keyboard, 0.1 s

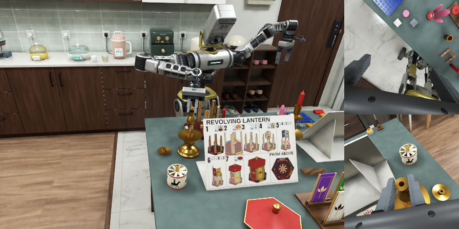R 109 509 998, -12 60 -79, -99 0 15, 23. L 700 373 1469, 0 100 0, -77 0 -64, 110. Base. Camera 746, 1 47 88, 100 -3 0

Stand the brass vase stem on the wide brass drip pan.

R> f13 x23
